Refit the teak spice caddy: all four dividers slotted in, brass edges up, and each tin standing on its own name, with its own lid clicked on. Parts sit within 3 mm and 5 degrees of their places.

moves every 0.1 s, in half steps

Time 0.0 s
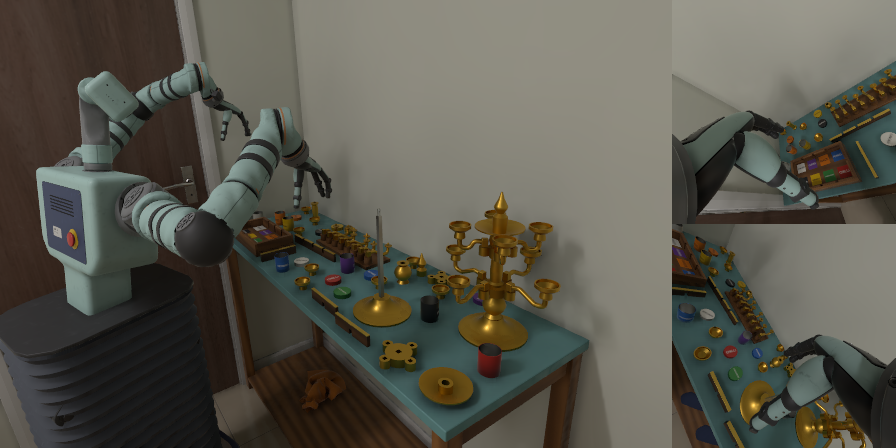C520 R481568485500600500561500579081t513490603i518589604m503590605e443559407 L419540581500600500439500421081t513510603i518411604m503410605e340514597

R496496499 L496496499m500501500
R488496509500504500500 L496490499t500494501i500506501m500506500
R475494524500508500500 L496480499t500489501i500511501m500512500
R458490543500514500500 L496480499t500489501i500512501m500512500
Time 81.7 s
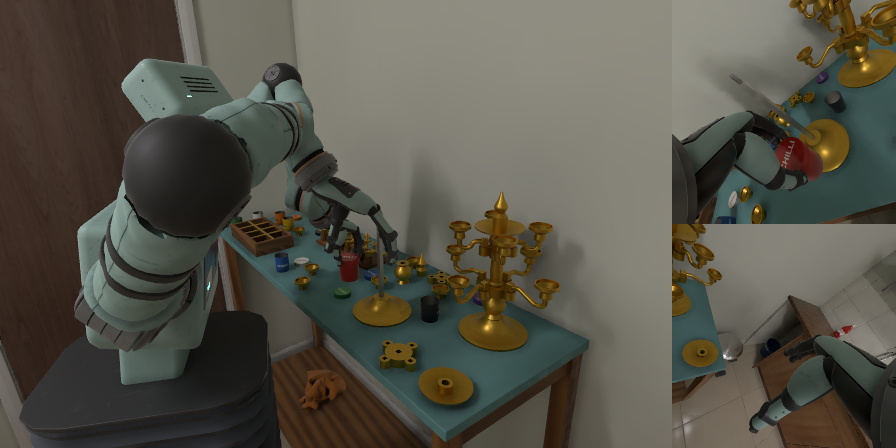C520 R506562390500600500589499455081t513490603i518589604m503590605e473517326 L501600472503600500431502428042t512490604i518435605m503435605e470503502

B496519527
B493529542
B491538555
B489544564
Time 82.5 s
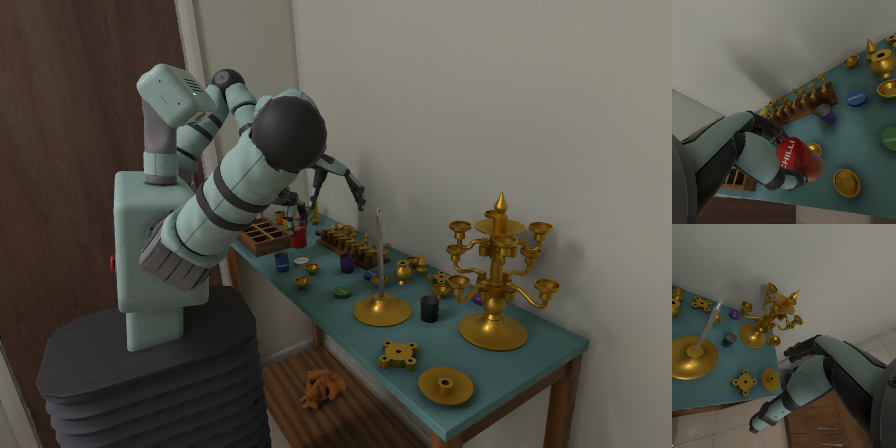C520 R496562450500600499599499485081t513490603i518589604m503590605e485517379 L467601527502600501457502410042t512490604i518435605m503435605e427503545

B494526539
B497516523
hold
hold
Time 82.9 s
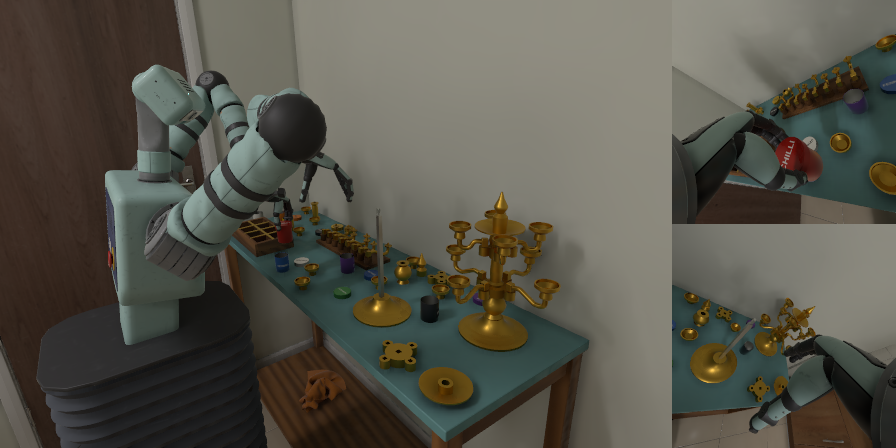C520 R491562464501600499600499493081t513490603i518589604m503590605e485517392 L456601538502600501464502407042t512490604i518435605m503435605e414503554

hold
hold
hold
hold
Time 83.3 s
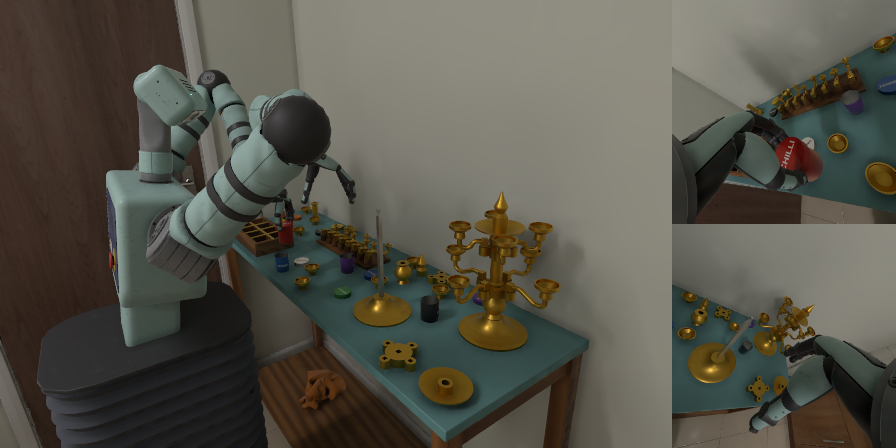C520 R492562463500600500600500493081t513490603i518589604m503590605e485517392 L457600537502600501464502407042t512490604i518435605m503435605e414503554

hold
hold
hold
hold
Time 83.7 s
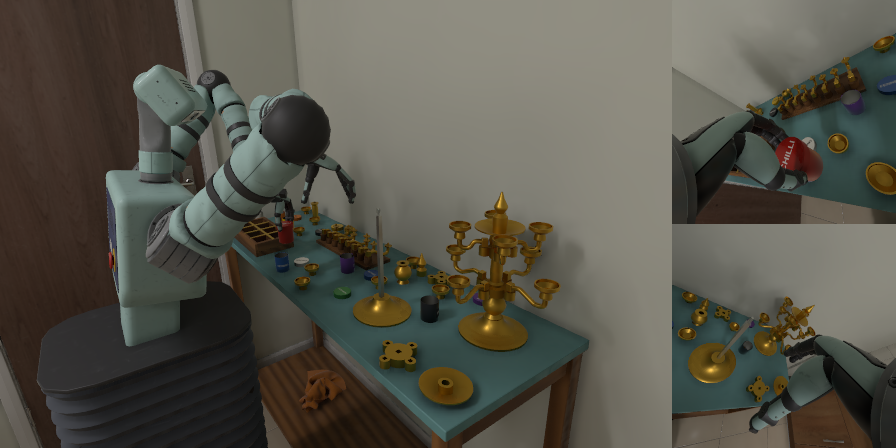C520 R492562463500600500600500493081t513490603i518589604m503590605e485517392 L457600537502600501464502407042t512490604i518435605m503435605e415503554

hold
hold
L487494520
L476492542
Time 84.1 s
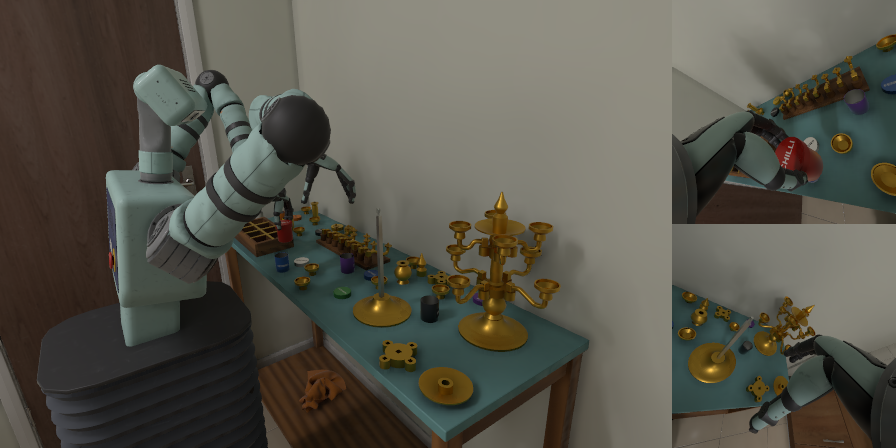C520 R492562463500600500600500493081t513490603i518589604m503590605e485517392 L455600540502600501464502407042t512490604i518435605m503435605e413503555

L465490564
L457488580
L454488585
L452488587e409498532
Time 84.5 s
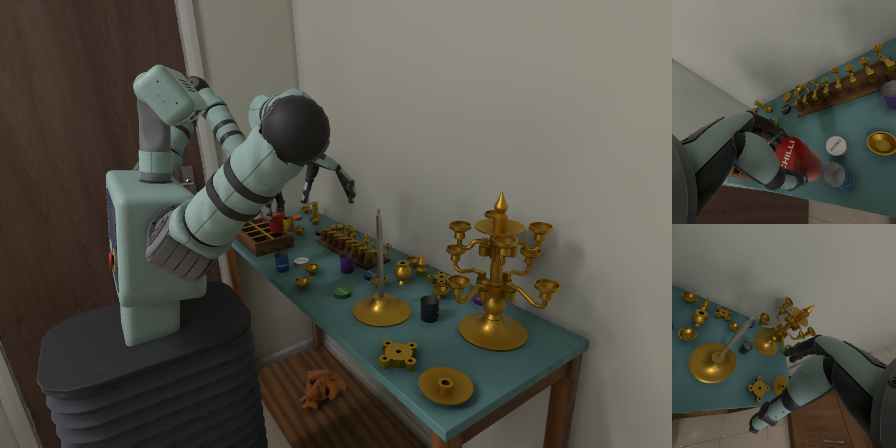C520 R492562463500600500600500493081t513490603i518589604m503590605e485517392 L447598555502600500464501407042t512490604i518435605m503435605e395506570

L455486586e400506530
L455484584e382554561
L454488585e370596573
L454490588e372614557
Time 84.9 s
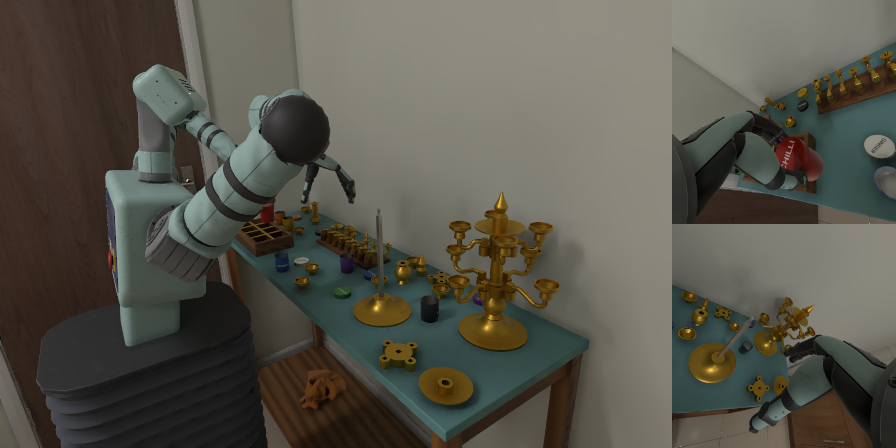C520 R492562463500600500600500493081t513490603i518589604m503590605e485517392 L437596576502600500463501407042t513490604i518435605m503435605e369517581

L454498588e386616535
L456512582e406602515
L463536570
L470560553
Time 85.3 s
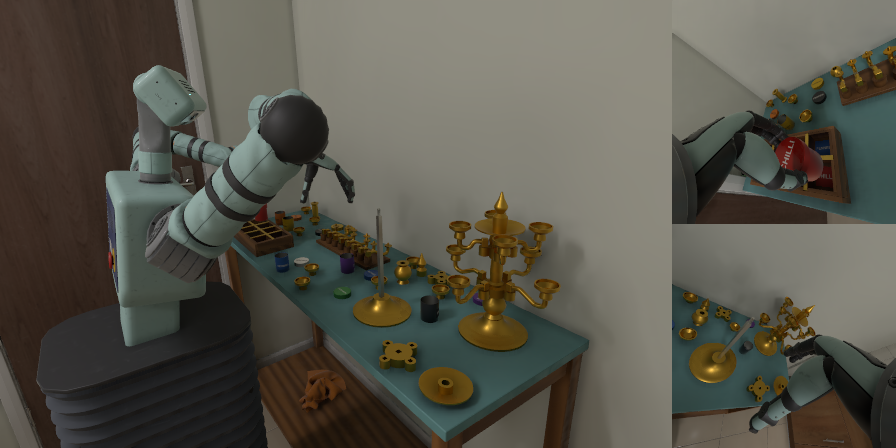C520 R491562464500600500600500493081t513490603i518589604m503590605e485517392 L428602593502600500464501407042t513490604i518435605m503435605e348538585

L482572534
L490574517e522500511
L495556506e525502514
L497536500500500500500
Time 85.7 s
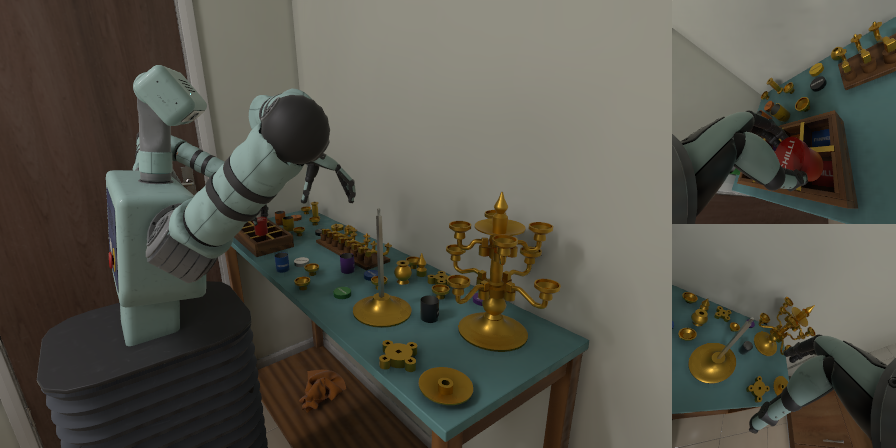C520 R492562464500600500600500493081t513490603i518589604m503590605e485517392 L426617597502600501464501407042t513490604i518435605m503435605e349540587

L498516499
L500502497
hold
L500496497
hold
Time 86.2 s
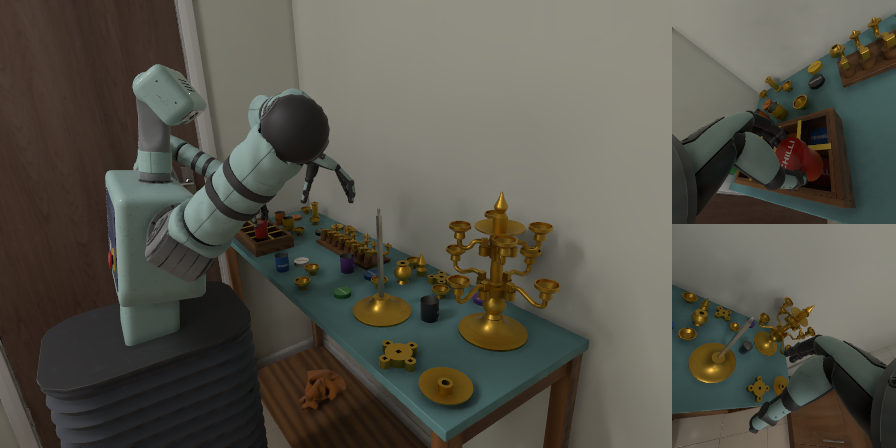C520 R492562463500600500600500493081t513490603i518589604m503590605e485517392 L426618597502600501464501407042t513490604i518435605m503435605e351540587

hold
L497500498
L495504494498500499500
L495510494
L497518498
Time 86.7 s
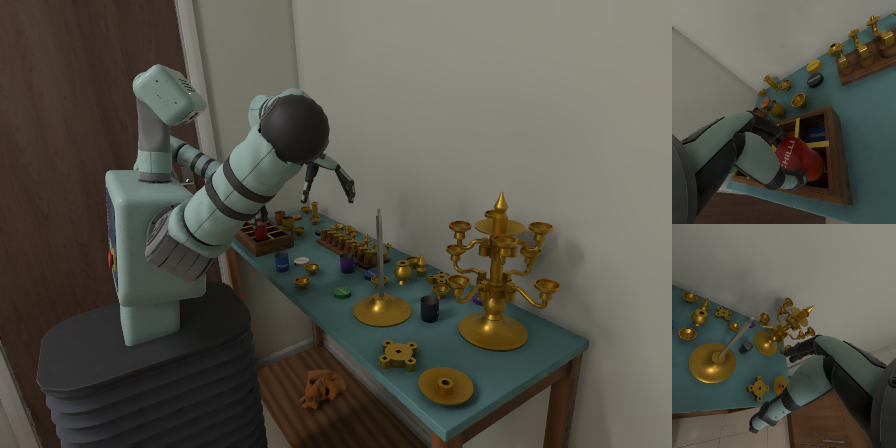C520 R492562463500600500600500493081t513490603i518589604m503590605e485517392 L425620597502600500464501407042t513490604i518435605m503435605e351541588

L498526499e518508509
L500530497e523510510
L500526497e518508509
L498514499
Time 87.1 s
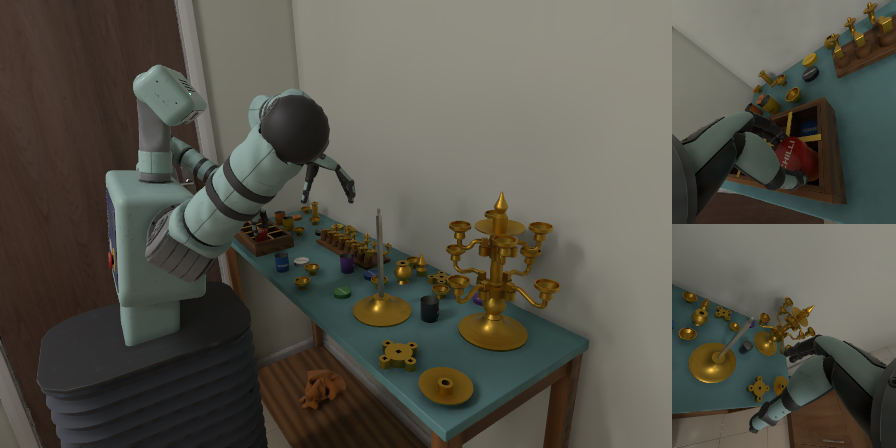C520 R492562464500600500600500493081t513490603i518589604m503590605e485517392 L425627597502600500464501407042t513490604i518435605m503435605e354542589

L498504499
hold
hold
hold
hold
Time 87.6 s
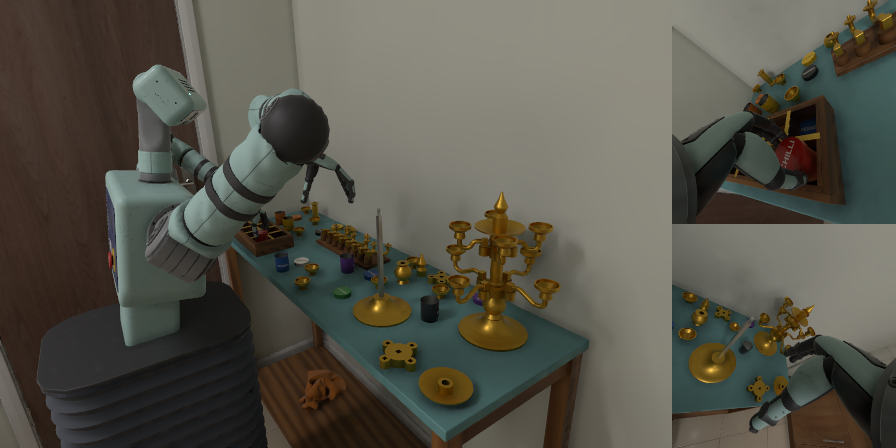C520 R492562463500600500600500493081t513490603i518589604m503590605e485517392 L425627597502600500464501407042t513490604i518435605m503435605e355542590

Lt501488498i499507499m500504499
Lt500499500i500500501m500501500
Lt500501500i500499500m500499500
Lt500501500i500499500m500498500
Lt500502500i500498500m500498500
Lt500502500i500497500m500497500
Lt500507500i500492500m500492500
Lt500505500
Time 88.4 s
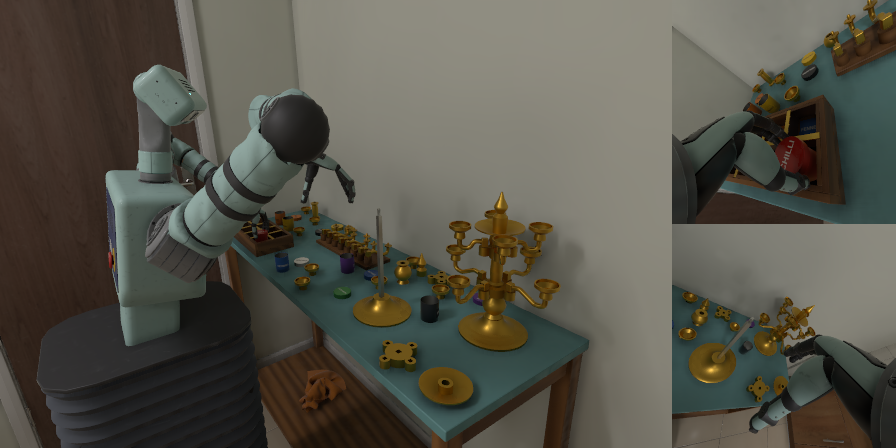C520 R492562464500600500600500493081t513490603i518589604m503590605e485517392 L425627597502600500464501407055t512496604i518427605m503428605e355542590

hold
hold
L500486497
L500466497t500499500
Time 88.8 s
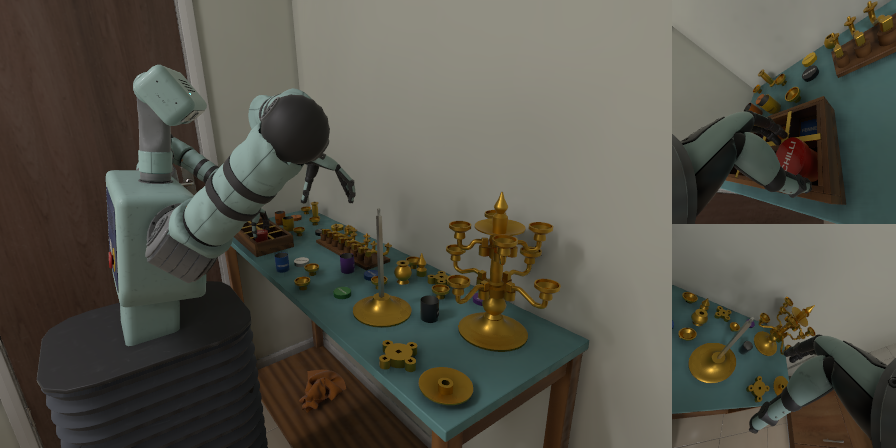C520 R492562464500600500600500493081t513490603i518589604m503590605e485517392 L425626597502600500464501407060t512497604i518424605m503425605e354542589

L510458483500506500500
L531462458500516500500
L550478437500526500500
L560496423499532502500
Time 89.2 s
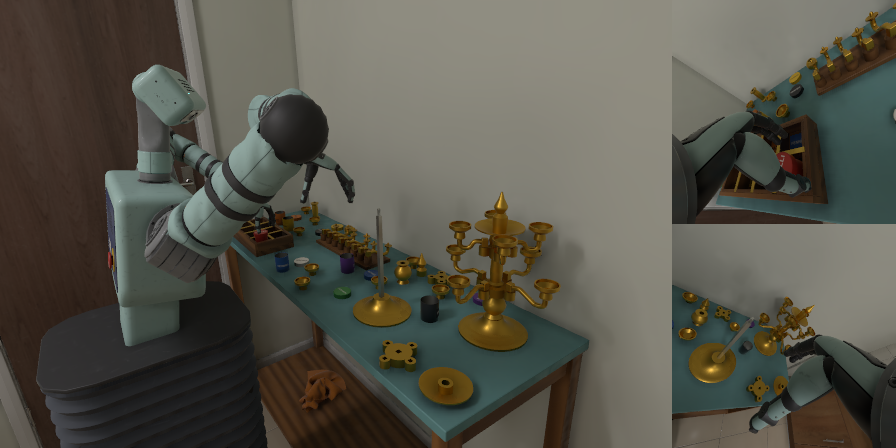C520 R492562463501600500600499493081t513490603i518589604m503590605e485517392 L433620587502600500451501413060t512497604i518424605m503425605e357541590

L565506416500536503500e592492517
L565508414500536500500e600492510
L564508415500536500500
L564508415500534500500
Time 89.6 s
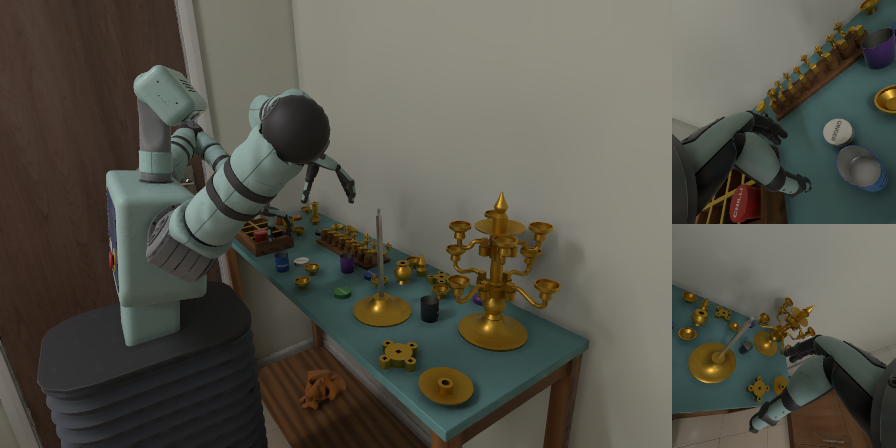C520 R492562464500600500600500493081t513490603i518589604m503590605e485517392 L446622571500600500432500427060t512497604i518424605m503425605e379540592

L564508415498534499500
L564508415498536499500
L562508417498536499500e592506477
L564508415498536499500
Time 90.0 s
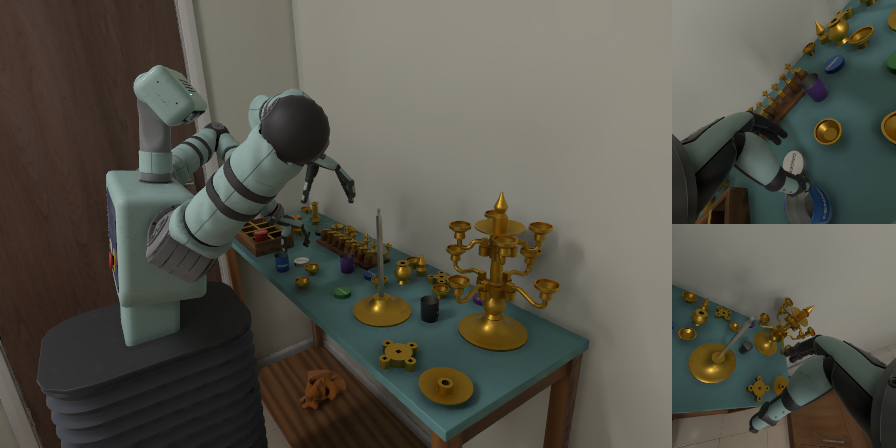C520 R492562463500600500600500493081t513490603i518589604m503590605e485517392 L462625550500600500413500451059t512497604i518424605m503425605e400541589

L565508416500536500500
L565508416500534497500
L564508415500534497500e576516459
L564508418498536499500e570514457
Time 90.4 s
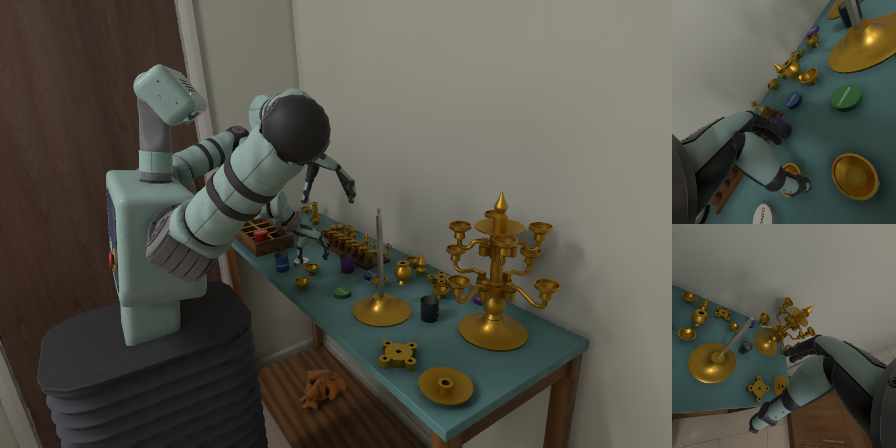C520 R492561463501600500600499493081t513490603i518589604m503590605e485516392 L477627532500600500403500475059t512497604i518424605m503425605e419544581

L564508418498536499500e565516454
L564510418498536499500e562520451
L564508421500534497500
L558512426500532497500
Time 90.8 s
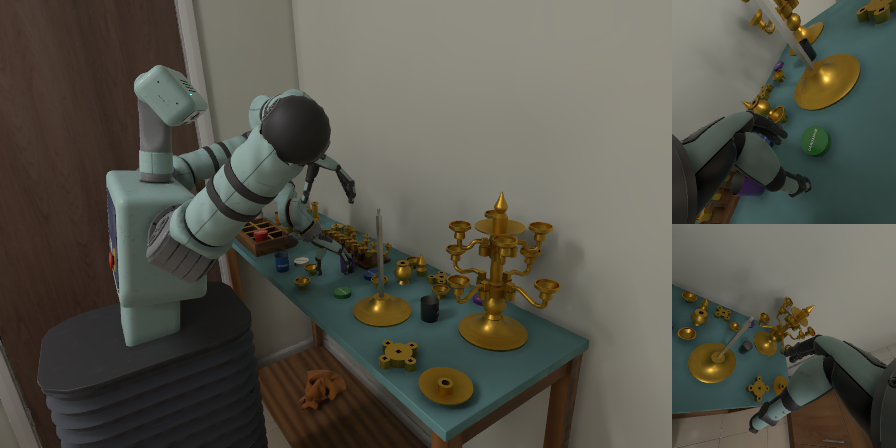C520 R492562463500600500600500493081t513490603i518589604m503590605e485517392 L491630514499600500400499501059t512497604i518424605m503425605e433547570

L542516447498524499500
L521522476498512499500
L505520494
hold
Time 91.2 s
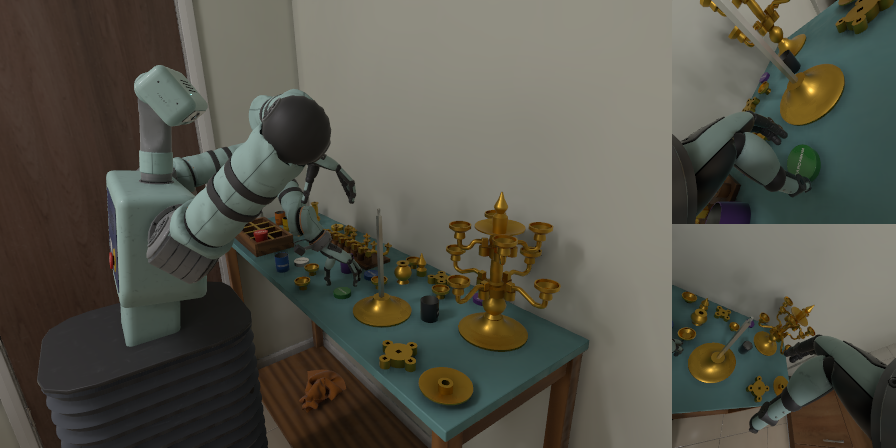C520 R492562463500600500600500493081t513490603i518589604m503590605e485517392 L496635508499600500400499510059t512497604i518424605m503425605e438552565

L499500502
hold
hold
hold
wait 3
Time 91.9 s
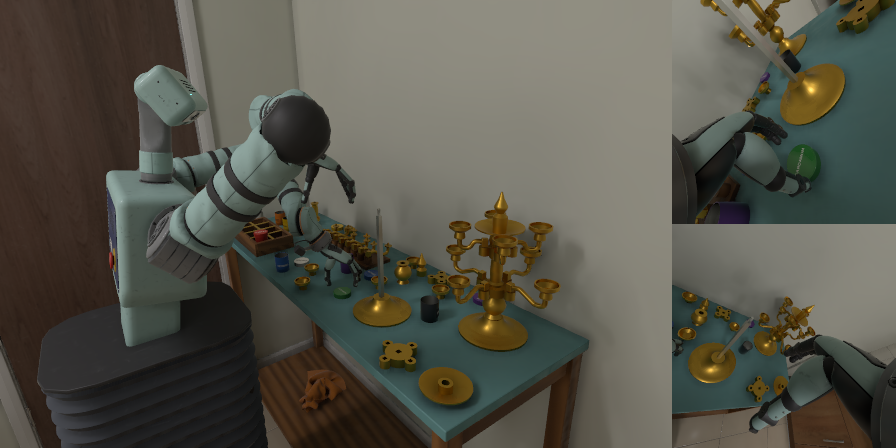C520 R492562463500600500600500493081t513490603i518589604m503590605e485517392 L496635508500600500400500510059t512497604i518424605m503425605e438553565

L496496502
L495498504
hold
hold
hold
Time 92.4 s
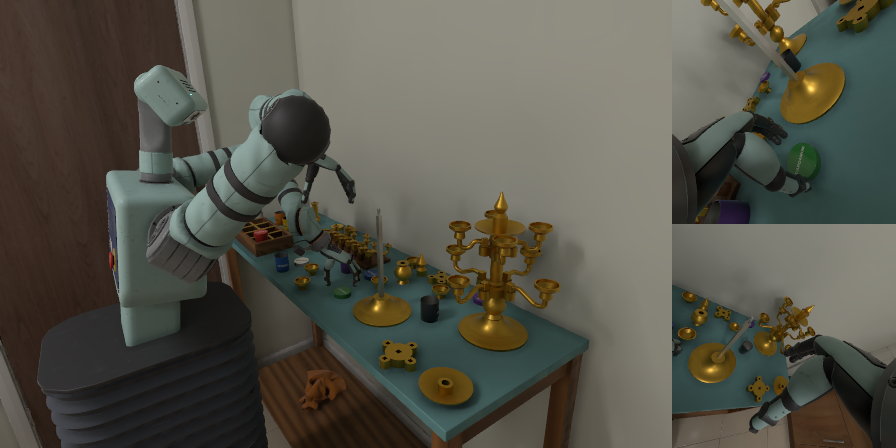C520 R492562463500600500600500493081t513490603i518589604m503590605e485517392 L495635509500600500400500510059t512497604i518424605m503425605e438553565

L497510500501500498500
L496522502
L496528502
L497524500
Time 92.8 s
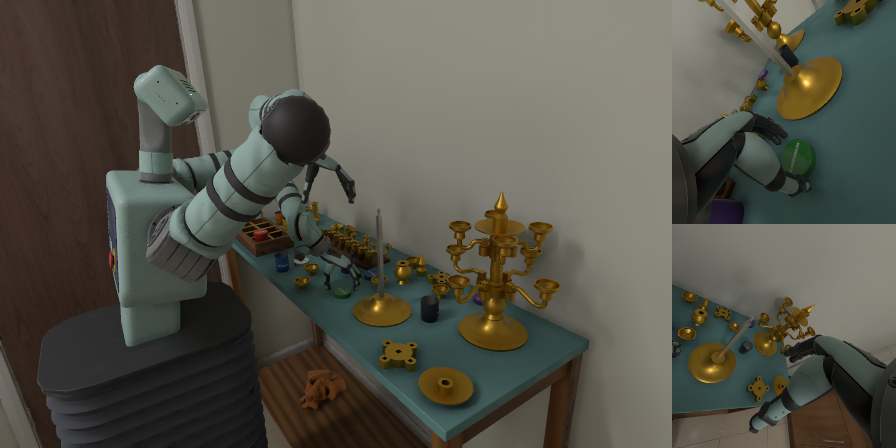C520 R492562463500600500600500493081t513490603i518589604m503590605e485517392 L495640509500600500400500510059t512497604i518424605m503425605e438557565

L497514500
hold
hold
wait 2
Lt500495500i500505500m500505500
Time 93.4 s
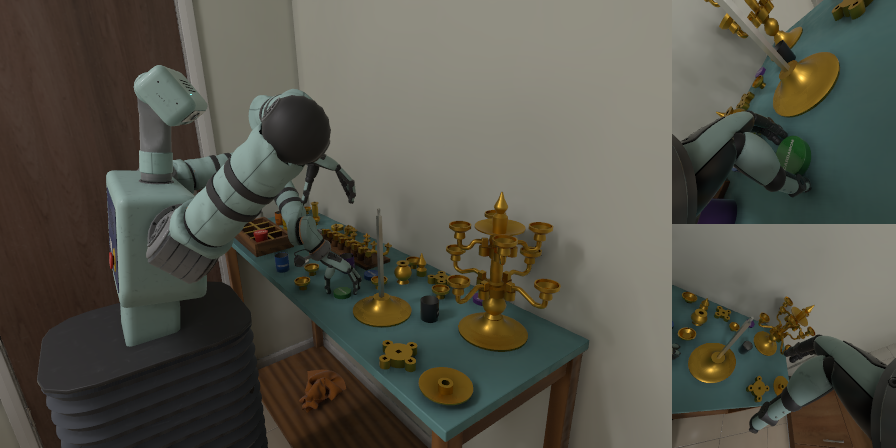C520 R492562463500600500600500493081t513490603i518589604m503590605e485517392 L495642509500600500400500510059t512496604i518424605m503425605e438559565

hold
Lt500495500i500505500m500505500
Lt500495500i500505500m500505500
Lt500495500i500505500m500505500
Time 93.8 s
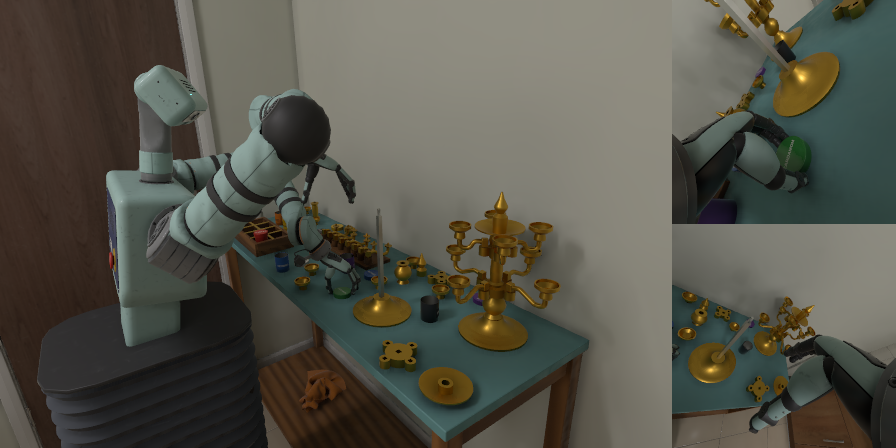C520 R492562463500600500600500493081t513490603i518589604m503590605e485517392 L495642509500600500400500510047t513491604i518431605m503431605e438559565

Li500505500m500505500
Lt500501500i500499500m500502500
Lt501492500i500504500
Lt501483498i500510499m500503499
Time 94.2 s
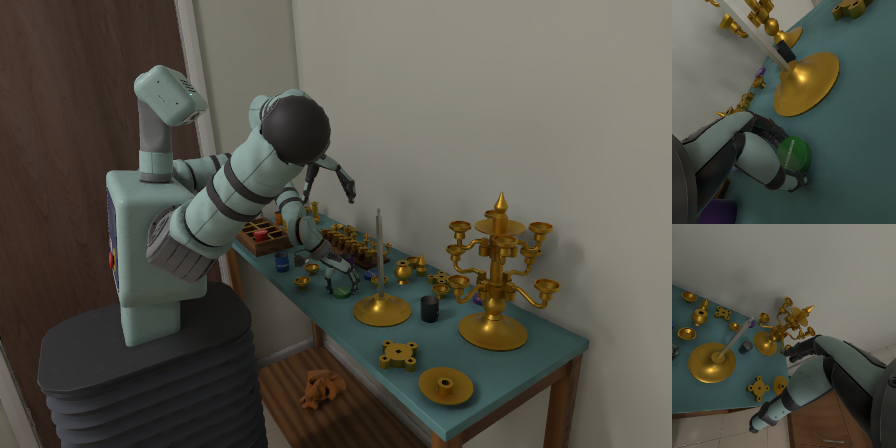C520 R492562463500600500600500493081t513490603i518589604m503590605e485517392 L495642509500600500400500510045t513490605i518432605m503433605e438559565

Lt502476496i499515498m501506499
L497486500t501479496e501486496
L496468502t501478495i499517497m501509498
L484452515500494500500m500509498
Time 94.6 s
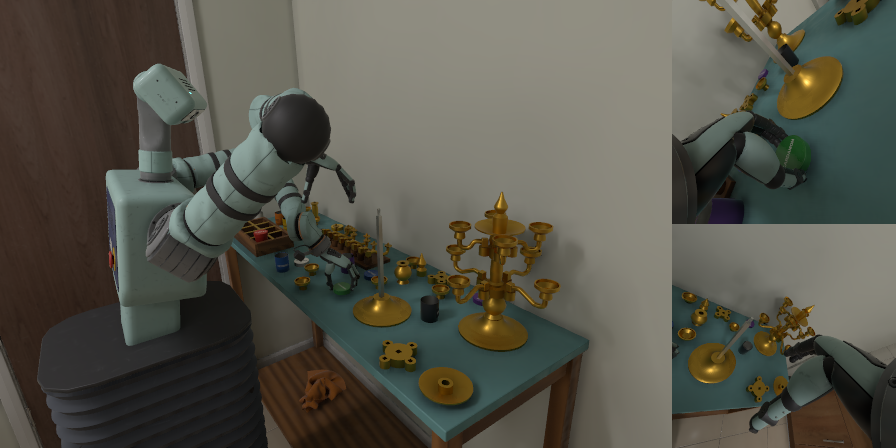C520 R492562463500600500600500493081t513490603i518589604m503590605e485516392 L495638510500600500400500509042t513487604i518433605m504434605e438555565

L466444539501484498500
L449448562501474498500
L436466575500468497500e446470549
L432478581500466497500e440478550
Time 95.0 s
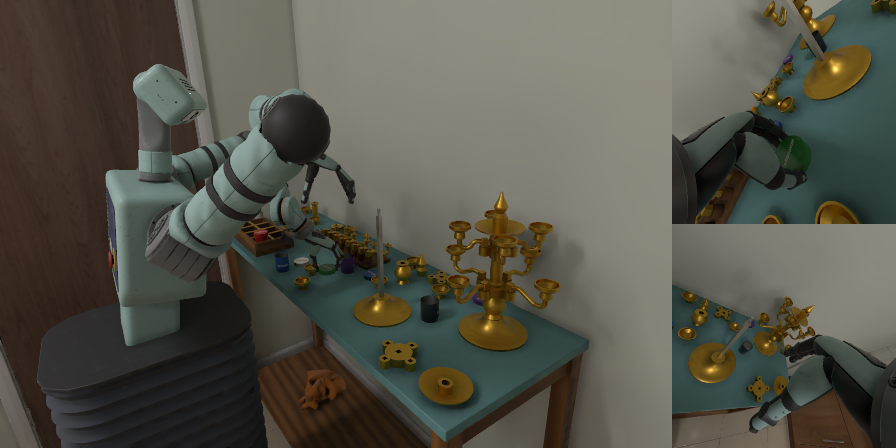C520 R492562463500600500600500493081t513490603i518589604m503590605e485516392 L484629523503600500401503489042t512488604i518433605m503434605e428548574

L430482583501466498500e434486551
L430484583501466498500e431484546
L430484583501464498500
L432482581503464500500
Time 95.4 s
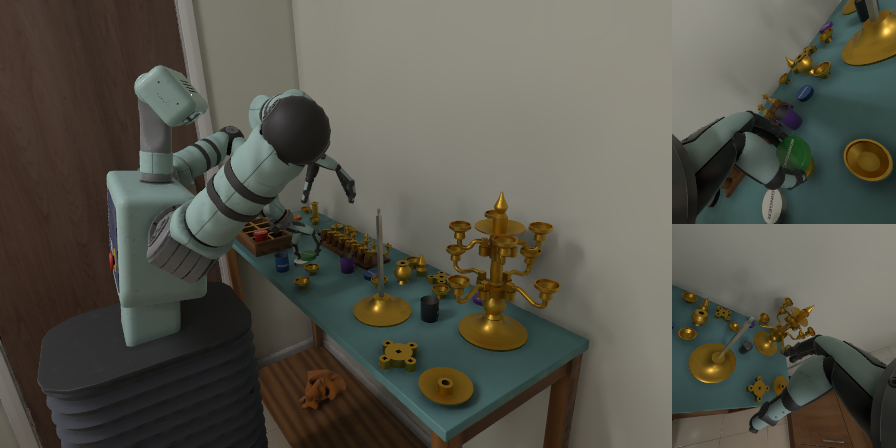C520 R492562463500600500600500493081t513490603i518589604m503590605e485517392 L469625542505600501407505463042t512488604i518433605m503434605e412544585

L430484583503466500500
L430484583503466500500
L432486581503464500500e413490522
L432484581504464498500e411490516
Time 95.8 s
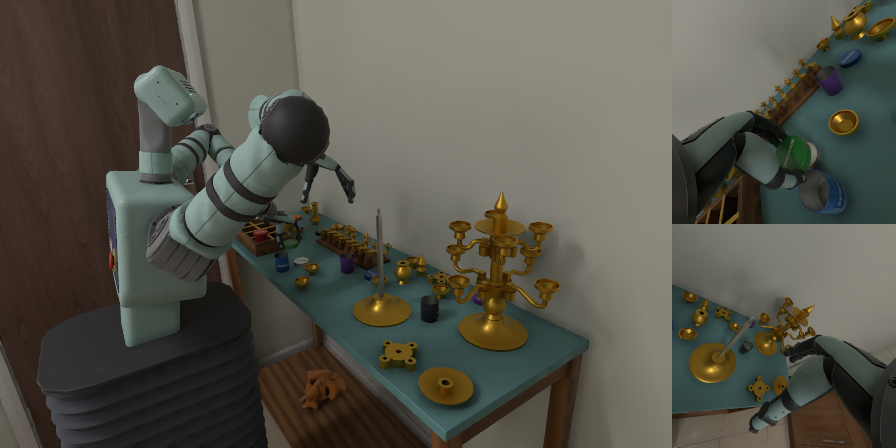C520 R492562463500600500600500493081t513490603i518589604m503590605e485517392 L454623560505600504420506441042t512488604i518433605m503434605e393542591

L432484581504464498500e407488510
L432484581503464500500e425464494
L432484581503466500500e432452484
L433482580503466500500e414482488
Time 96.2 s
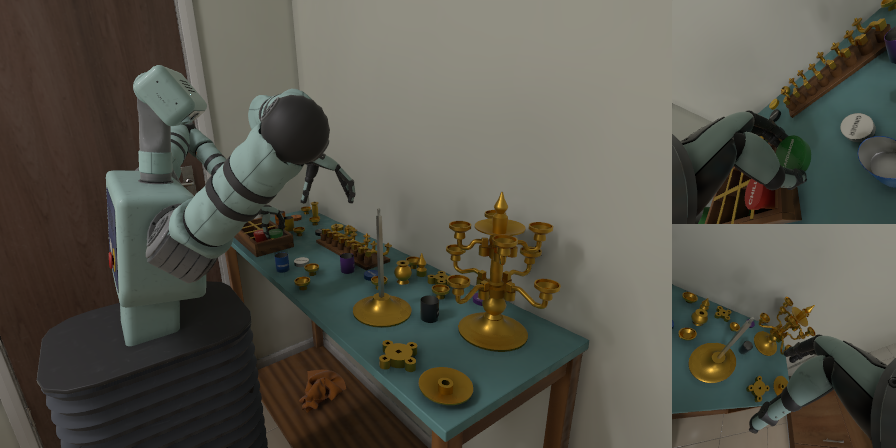C520 R492562463500600500600500493081t513490603i518589604m503590605e485517392 L440619577506600506438508422042t512488604i518433605m503434605e373536591

L433482580504464501500e400520493
L430484583504464501500e400534487
L429484584506464499500
L432482581506464499500
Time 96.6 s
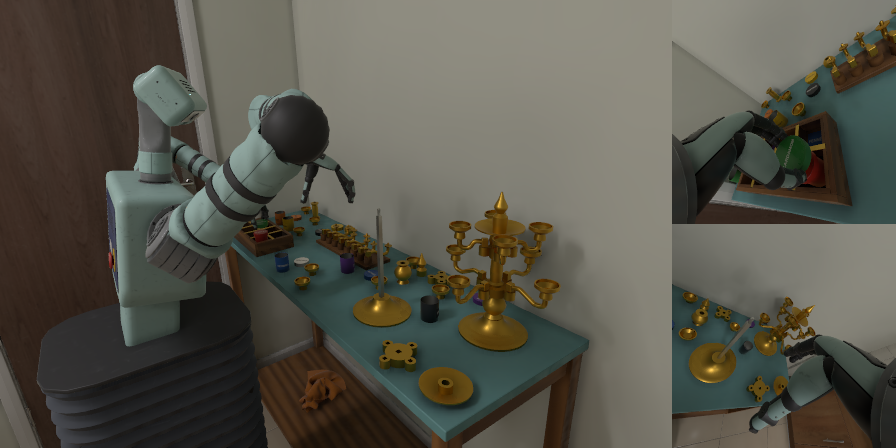C520 R492562464500600500600500493081t513490603i518589604m503590605e485517392 L425616596504599510461511409042t512488604i518433605m503434605e351541588

L434482581504466501500
L433482580503466500500
L433482580504464498500
L434482581506464499500
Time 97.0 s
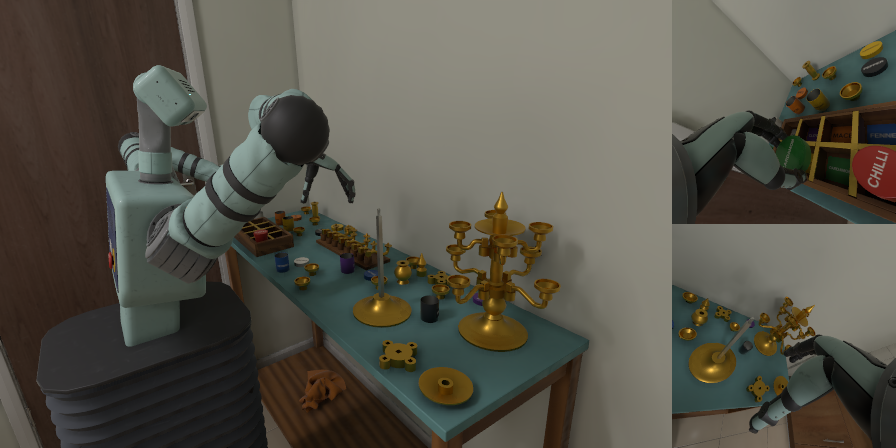C520 R492562463500600500600500493081t513490603i518589604m503590605e485517392 L410613614502599512486512402042t512488604i518433605m503434605e337544581

L434482581504466501500
L434486581504468501500
L438490583504468501500
L445502586503472502500
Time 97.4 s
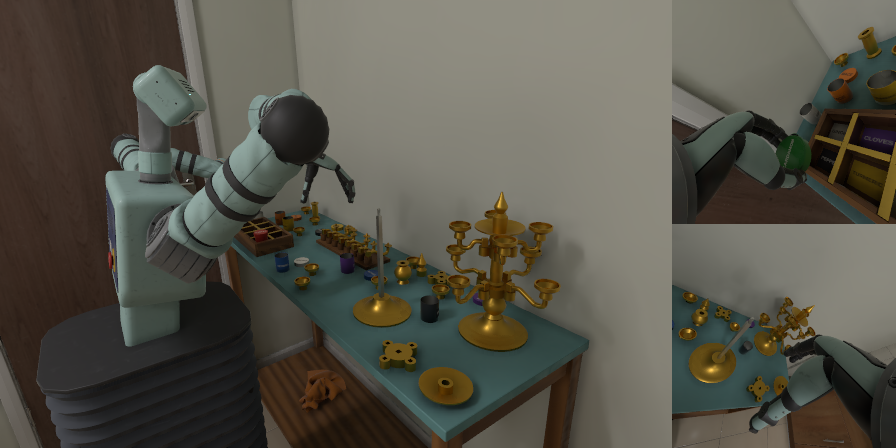C520 R492562464500600500600500493081t513490603i518589604m503590605e485517392 L396611632499599514510514401042t512488604i518433605m503434605e333545578

L458520589503482502500
L471536586504490501500
L481544578
L491544556
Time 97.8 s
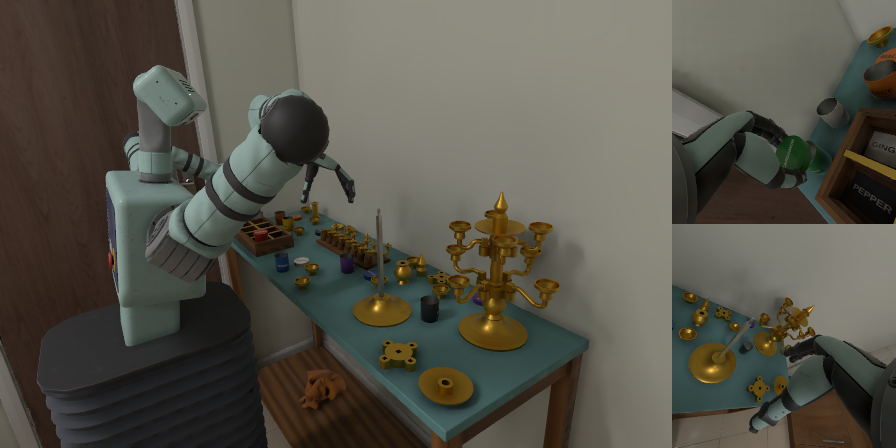C520 R492562464500600500600499493081t513490603i518589604m503590605e485517392 L390620650497599515517515403042t512488604i518433605m503434605e340543583

L496536525
L498524506
hold
hold
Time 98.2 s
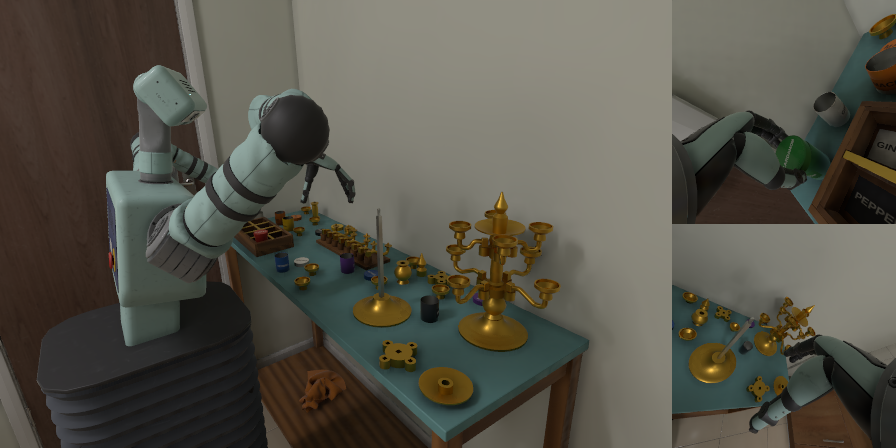C520 R492562464501600500600499493081t513490603i518589604m503590605e485517392 L390625652497599516516516403042t512488604i518433605m503434605e344544586

hold
hold
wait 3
L502496494
hold
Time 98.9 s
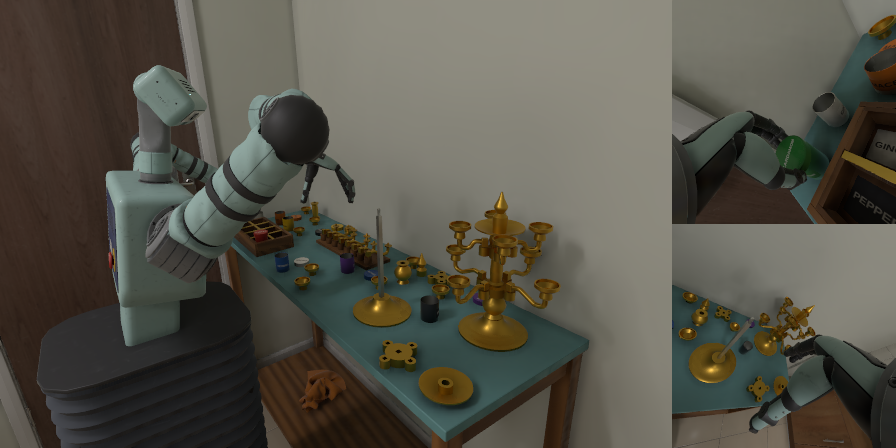C520 R492562464500600500600499493081t513490603i518589604m503590605e485517392 L390625652497599516516516403042t512488604i518433605m503434605e345544586

hold
hold
L497502500499500492500
L495506504501502486500
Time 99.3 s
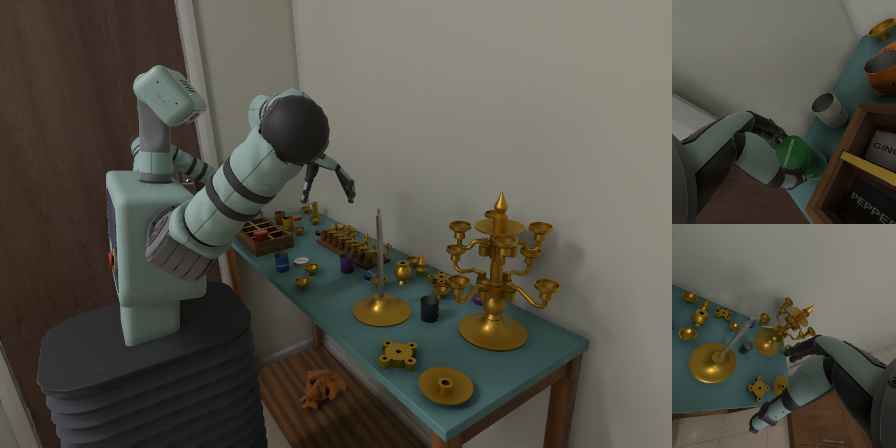C520 R492562464500600500600500493081t513490603i518589604m503590605e485517392 L390626652501599515517515403042t512488604i518433605m503434605e344544585

L495506506500502490500
L497506508
L497506508
L497506508500500500500
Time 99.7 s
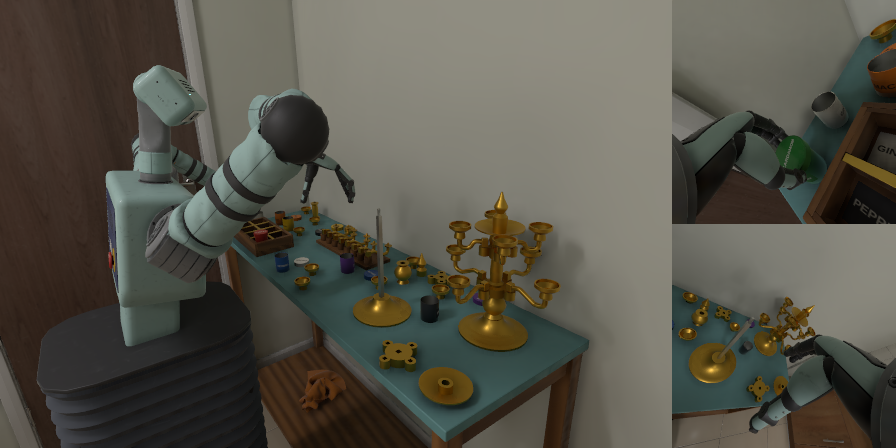C520 R492562464500600500600499493081t513490603i518589604m503590605e485517392 L389628655504599515516514402042t512488604i518433605m503434605e345544586

L498506506490500497500
L498508503480500497500
L499512502480500497500
L500520500485500496500t503477495m501507499
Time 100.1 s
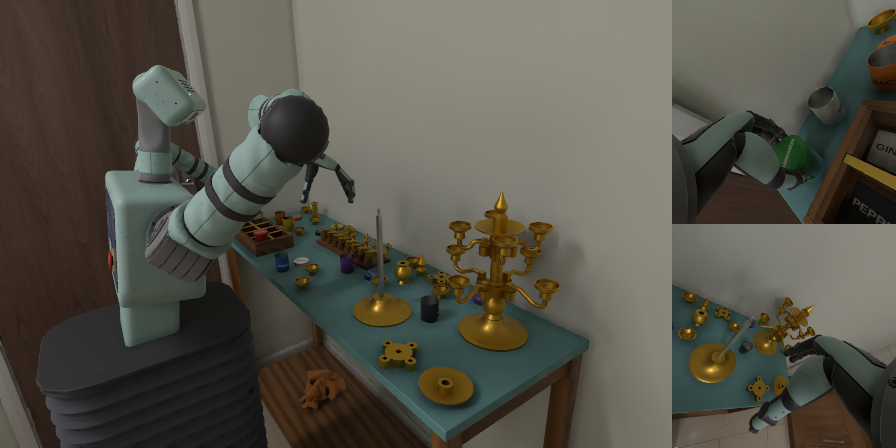C520 R492562463501600500600499493081t513490603i518589604m503590605e485517392 L389630655506600503516502401042t512488604i518433605m503435605e347544587

L500520497491500498500
hold
hold
hold
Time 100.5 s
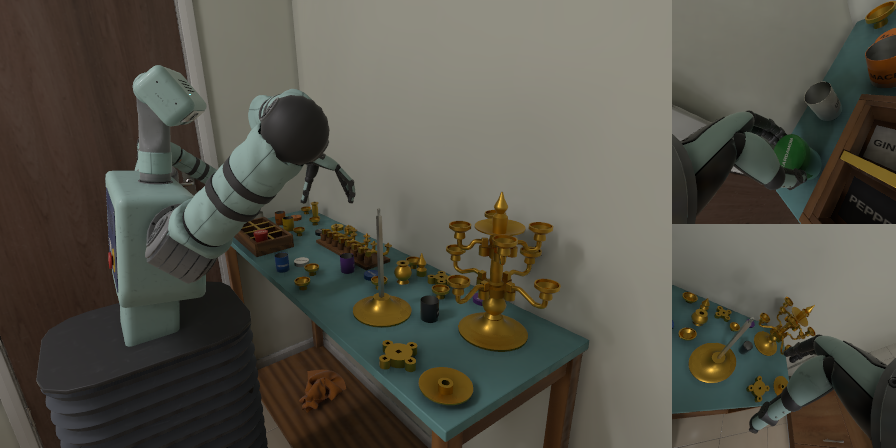C520 R492562463500600500600500493081t513490603i518589604m503590605e485517392 L389632655507600500517499401042t513488604i518433605m503434605e349545588

L498512499494500495500t503474494i499518497m500509498
L497520498489500492500t503469491i499522495m500511497
L497516498492500494500t503468491i499523495
Lt503470490i500524493m501510498
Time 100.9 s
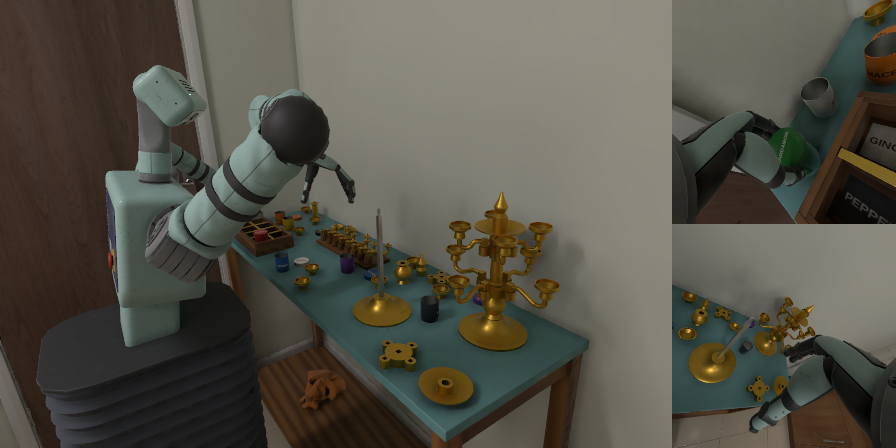C520 R492562463500600500600500493081t513490603i518589604m503590605e485517392 L389635655511599495516493402034t513484604i517435605m503439604e350545588

Lt503469490
hold
hold
hold
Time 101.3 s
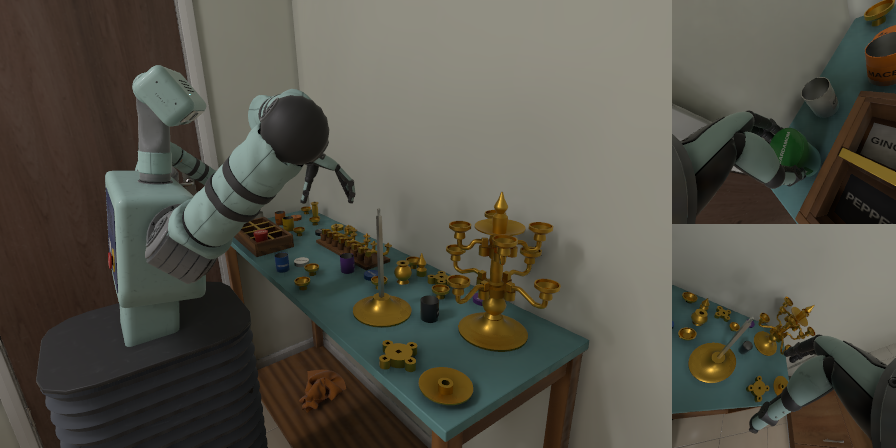C520 R492562463500600500600500493081t513490603i518589604m503590605e485517392 L389635655511599495516494402034t513484604i519436605m504440604e350545588

hold
hold
hold
hold
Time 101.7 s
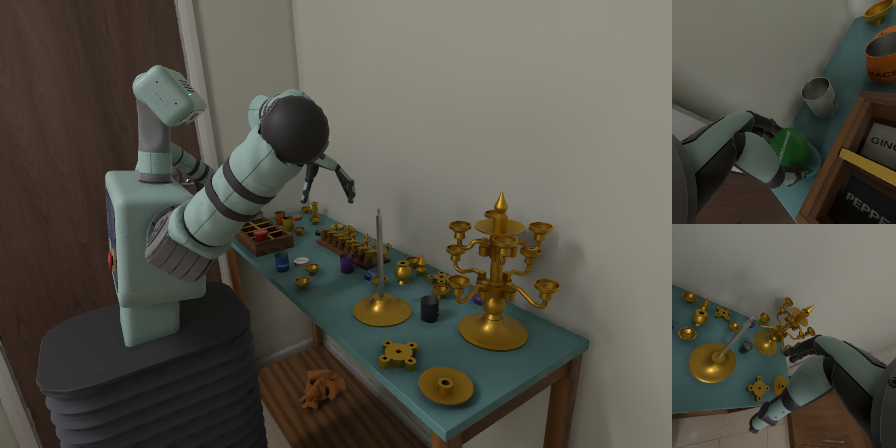C520 R492562463500600500600500493081t513490603i518589604m503590605e485517392 L389635655511599495516494402034t513485604i519436605m504440604e350545588

hold
L498498499500500500500
hold
hold
hold
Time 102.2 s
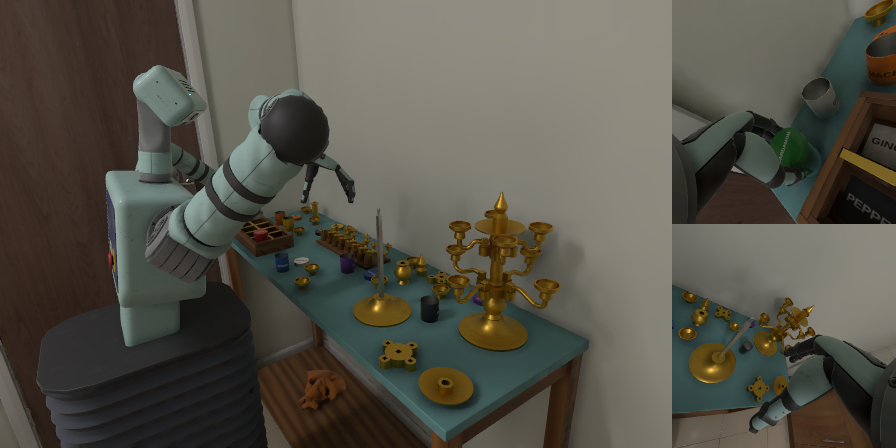C520 R492562463500600500600500493081t513490603i518589604m503590605e485517392 L389635655511599496516494402034t513485604i519436605m504440605e349545588

L498496499
hold
hold
hold
Lt504470490i498521495m500507498
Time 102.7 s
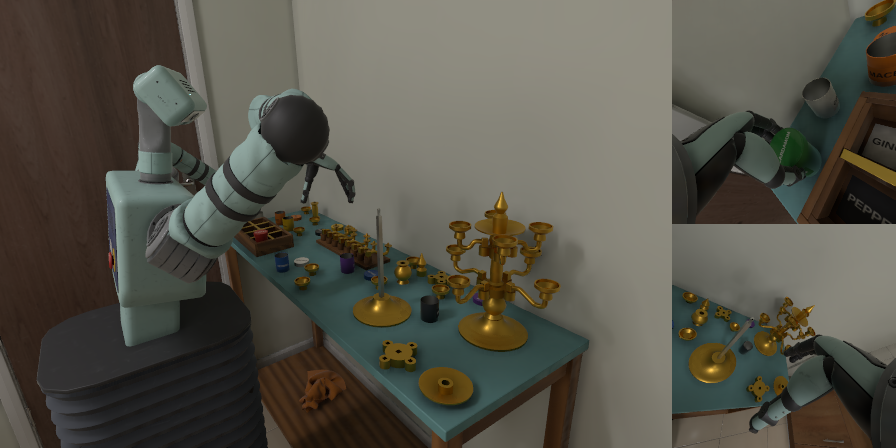C520 R492562464500600500600500493081t513490603i518589604m503590605e485517392 L389634655511599495516494402034t513485604i519436605m504440605e349545588

Lt501486497i499509498m500503499
Lt500501500i500499500m500499500
L500498497
Lt500502500i500499500m500499500
